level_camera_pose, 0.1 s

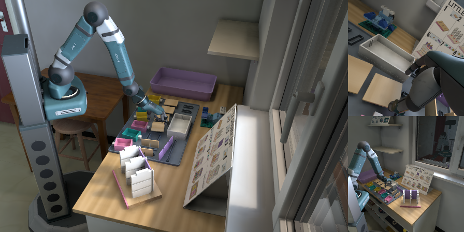R -45 868 1213, 8 98 16, 95 -3 -30, 46, tips 15 5 125, 15 89 125, 6 43 74. Base. Camera 948, 3 56 83, 100 -5 0
R489717553508598516595497470046t500500500i500500500m500500500 B500500500

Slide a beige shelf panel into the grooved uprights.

R489719552501600502600499490047t500499500i500501500m500500501
